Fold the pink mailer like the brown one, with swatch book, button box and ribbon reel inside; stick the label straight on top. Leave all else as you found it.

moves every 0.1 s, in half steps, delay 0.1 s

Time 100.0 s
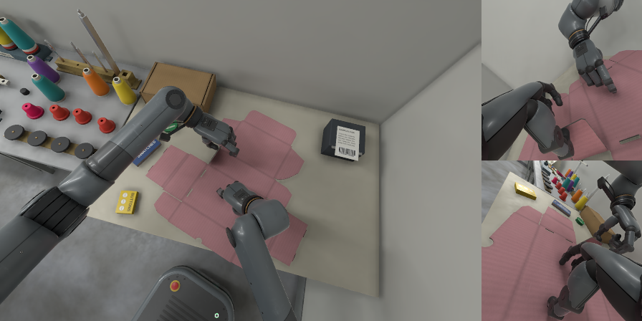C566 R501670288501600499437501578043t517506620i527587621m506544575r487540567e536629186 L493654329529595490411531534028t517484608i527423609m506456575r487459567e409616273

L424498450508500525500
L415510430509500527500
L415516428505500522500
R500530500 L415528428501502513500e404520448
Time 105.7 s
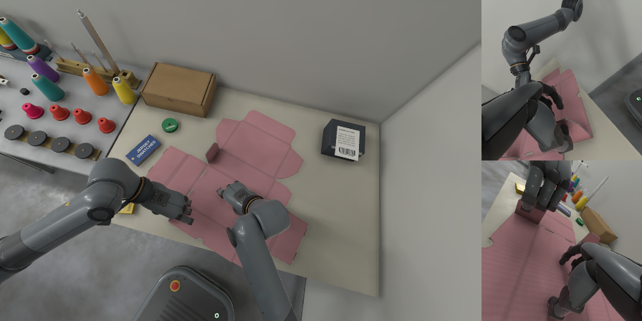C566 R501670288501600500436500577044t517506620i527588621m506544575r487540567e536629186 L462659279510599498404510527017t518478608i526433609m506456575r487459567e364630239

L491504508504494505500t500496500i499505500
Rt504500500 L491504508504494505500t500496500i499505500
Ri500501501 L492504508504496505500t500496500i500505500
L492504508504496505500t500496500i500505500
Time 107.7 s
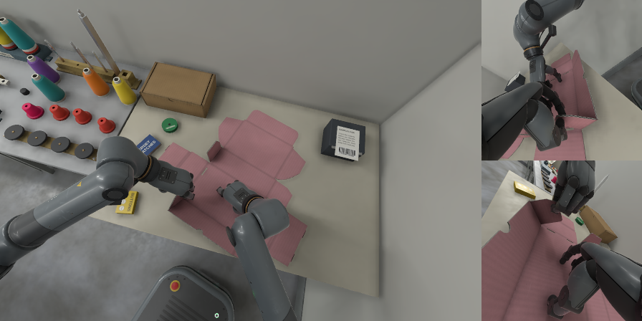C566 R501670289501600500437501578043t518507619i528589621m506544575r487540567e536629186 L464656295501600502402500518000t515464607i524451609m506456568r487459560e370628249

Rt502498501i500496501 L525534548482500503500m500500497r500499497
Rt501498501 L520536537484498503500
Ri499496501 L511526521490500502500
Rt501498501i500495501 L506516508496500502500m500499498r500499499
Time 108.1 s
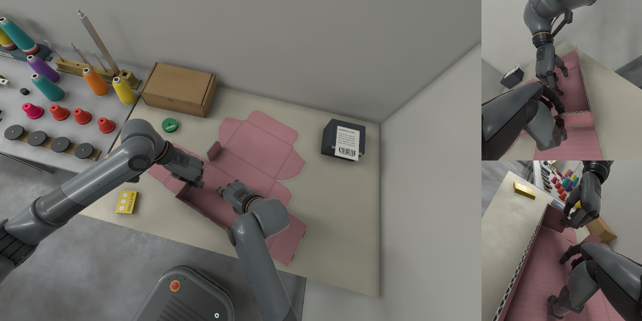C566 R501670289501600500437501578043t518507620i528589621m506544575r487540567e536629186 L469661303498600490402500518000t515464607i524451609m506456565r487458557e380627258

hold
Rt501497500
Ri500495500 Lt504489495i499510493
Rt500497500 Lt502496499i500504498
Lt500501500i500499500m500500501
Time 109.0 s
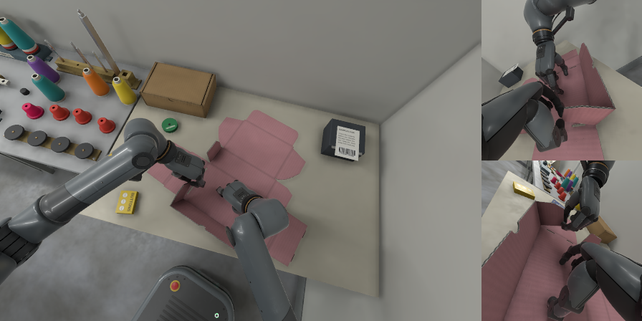C566 R500670289501600500437500578044t517505619i527587621m506544575r487540567e535629186 L469662303498599490402500518000t515466608i524450609m506455564r486458556e381627258

Lt501510500i501486500m500501505r500501505
Ri500496501 Lt502513501i502482500m500501507r500501505
Rt500499501 Lt502516503i502481500m500501507r500501506
Lt501517509i501482504m500500505r500501505
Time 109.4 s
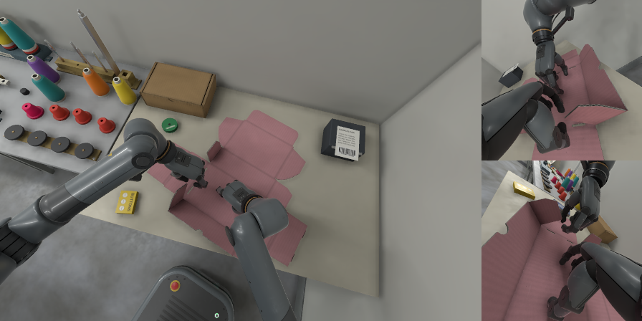C566 R500670289501600500437501578044t517505619i527587621m506544575r487540567e535629186 L469662303498599490402500518012t516475608i525436609m506456569r487459561e381627258

Lt500516513i501486510m500500503r500501504
Lt500512511m500500502
Rt500498501 Lt500504503i500495506r500500501
Li500497503m500500501r500500501
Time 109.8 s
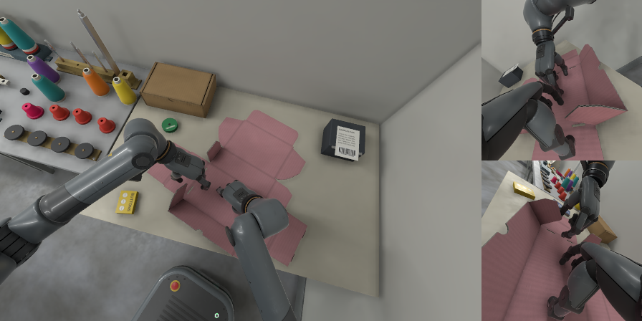C566 R500670289501600500437501578043t517506620i527587621m506544575r487540567e535629186 L469662303498599490402500518042t516495621i527416618m506456574r487460566e381627258

L501496502
R503524492 L502488506
R503488492 L509468516
R504446489 L518450523
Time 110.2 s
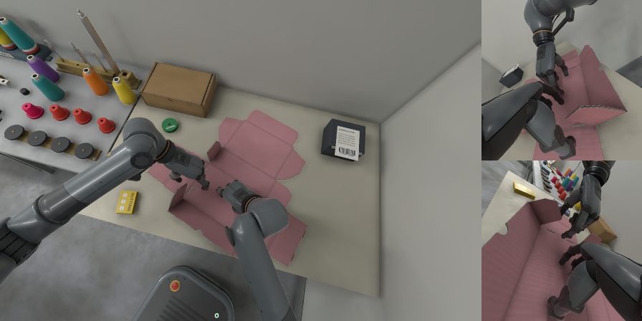C566 R500670289501600500437501578043t517506620i527587621m506544575r487540567e535629186 L469661303498599490402500518043t517494620i527413621m506456575r487460567e381627259

R511414480505504502500t500500499i500499500 L535454511502500499500
R519418459509508505500t500501499i500503499 L547474493506500499500
R534452431515514509500 L555498476511500500500
R544488414523520512500 L556516469511500500500e528516490
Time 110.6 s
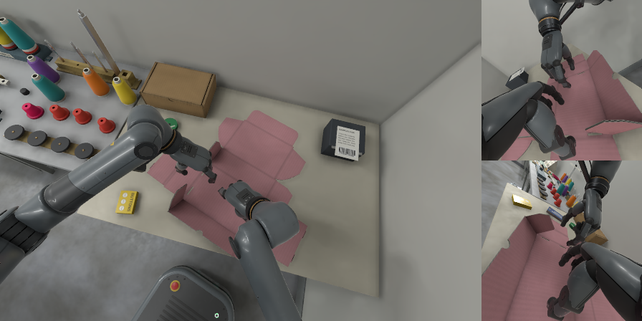C566 R502658285500600501439499579043t517505620i527584622m506544575r487540567e540628181 L475653306498600491402500518043t517495620i527413621m506456575r487460567e386624263

R549508405525524513500 L553530466511500500500
R548512403523524514500 L544540466511500500500
R547514401523522514500e463502342 L521556473
R543514408523522514500 L501564482
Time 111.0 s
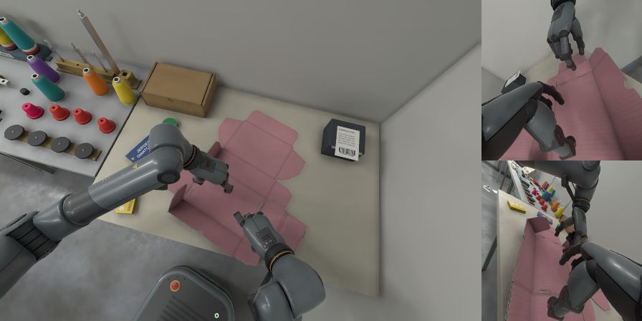C566 R512655265492598520454478586044t517505620i527586621m506544575r487540567e539633150 L487658299498600500402498518043t517495620i527413621m506456575r487460567e391628261

R533512429517518510500 L493554490
R523508453511512506500 L497540497
R512506477 L500534500
L501534502i500499500
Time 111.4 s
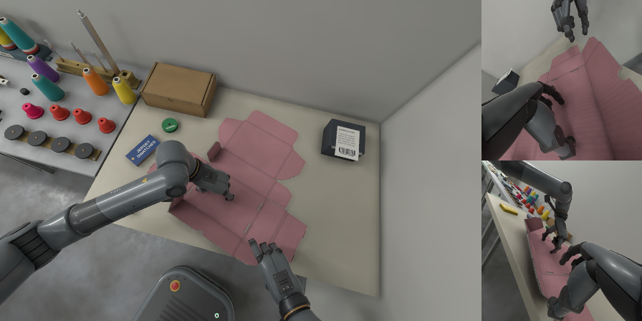C566 R519657250488593535468463587044t517505620i527586621m506544575r487540567e531630125 L488668296499600500402499518043t517494620i527414621m506456575r487460567e390631257

L497534503
R502504506 L496534502i500497501
Li500497501
L496534502i500496502
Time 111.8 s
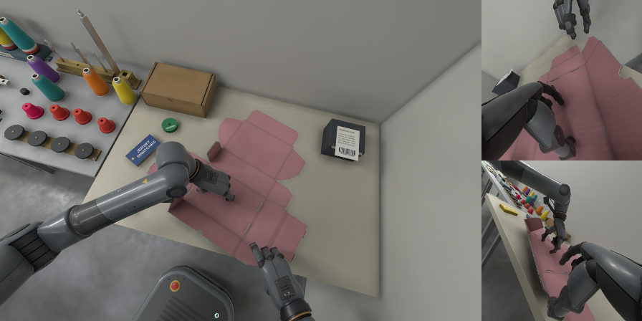C566 R519657249488593535468462587044t517505620i527586621m506544575r487540567e531629124 L488669296500600501402500518043t517495619i527415620m506456575r487460567e391631257

hold
Li500495502
R503504507 Lt500499501
R504504509 Li500494502
hold
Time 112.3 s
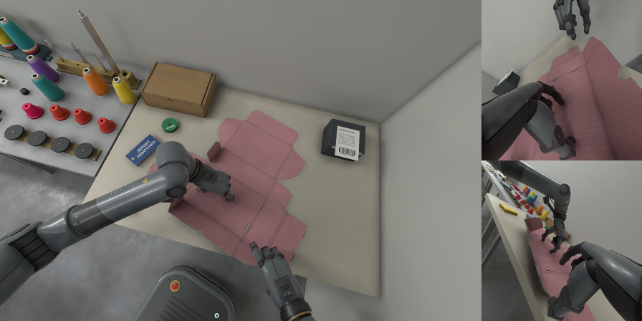C566 R519657249488593535468462587044t517505620i527586621m506544575r487540567e531629124 L488669296500600500402500518043t517495620i527415621m506456575r487460567e391631257

Li501493501
R502504506 Li501492501
hold
R502514506t500504496i500496495 Lt501499500i501491501
R498546505500504500500t500510488i499491488
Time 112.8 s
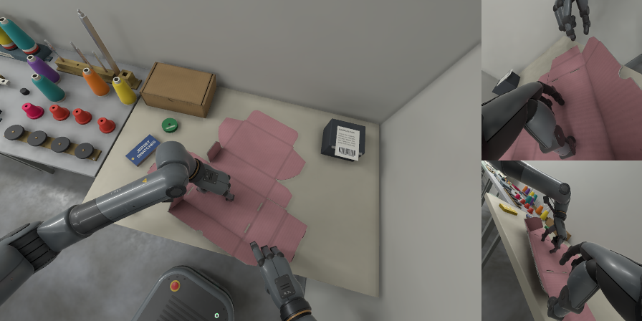C566 R519657249488593535468462587043t517505620i527586621m506544575r487540567e531629124 L488668296500600500402500518042t517494620i527415621m506456575r487460567e391631257

R486568508500506500500t500510495i499495499m500500499r500500499 Lt500499499
R467558520498506501500t500499500i500501500m500500499r500499500 Li501490501
R461532532498502501500t500501496i500498496m500499500
R485492537500492500500i500498493m500500501
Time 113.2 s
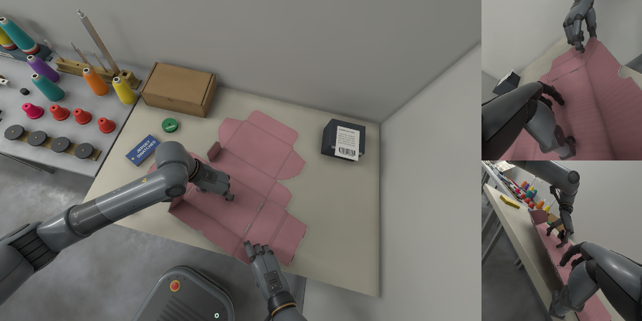C566 R514668251489593536472463588033t517513614i527581616m506544574r487540567e524633125 L488669296501600500402501518042t517494619i527415621m506456575r487460567e390631257

R507464541500482500500i500497494 Li501490500
R503454549500474500500t500504500i500496499m500500499r500501499e567488560 Li501490500
R489460555498470501500t501512500i499489498m500500497r500500497e560488574
R472470558496466500500t500500501i500501500m500500499r500500499e553488584 Li501489500
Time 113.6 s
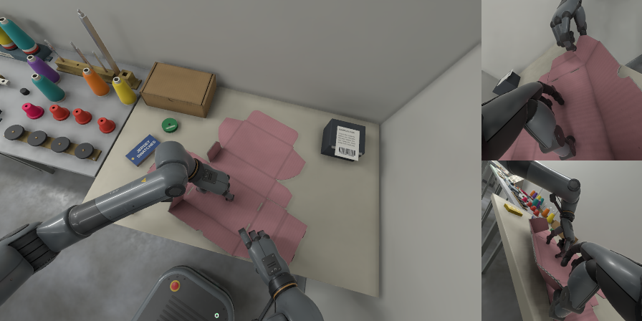C566 R512661260484593534459462583028t517515609i527575609m506544575r487540566e532634135 L488669296501600500402501518042t517494619i527414621m506456575r487460567e390631257

R460484554496464500500t500499498i500503500m500500501r500500501 Lt500500501
R452496546496468500500t500495498 Li501489501
R449508537495474498500t500498498
R445518530494486496500
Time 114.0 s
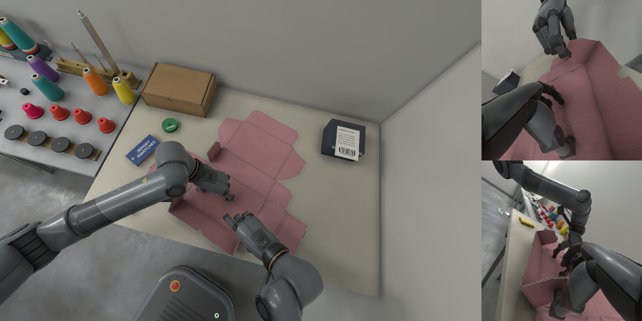C566 R503658270478594526439465571028t517516608i527576609m506544575r487540567e541631153 L488669297500600500402500518042t517494620i527414621m506456575r487460567e390631257

R448528520496496495500 Lt500501500i501488501
R452538510
R467534503 Li501487500
R502500506
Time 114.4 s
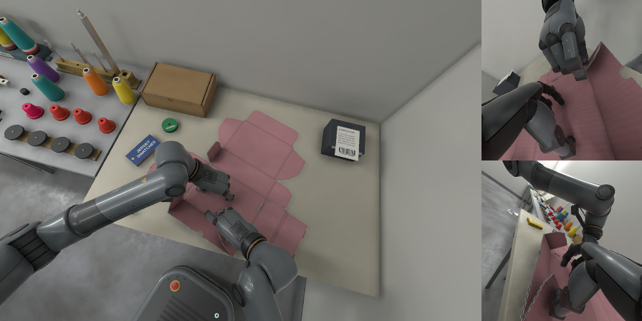C566 R491663272479595523435469570028t517516608i527576609m506544575r487540567e538634161 L488669297501600500402501518042t517494620i527414621m506456575r487460567e390631257

R536472508502500504500
R554462505
R558464499 Li501487500
R558464499497500499500t499500500 Li501486500
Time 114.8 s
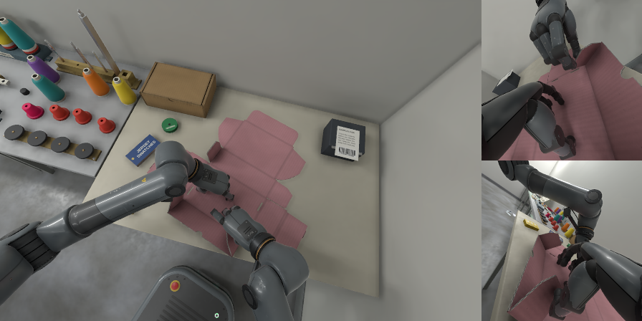C566 R498657272478594524436467569028t517516607i527576609m506544575r487540567e541632160 L488669297501600500402501518042t517494619i527414621m506456575r487460567e390631257

R562470497494502496500t500500501 Lt499502501
R576488494491504495500t500500501
R589504490488504492500t501500500e524480490
R596510490487506490500t500500499e524478490 Li501485500
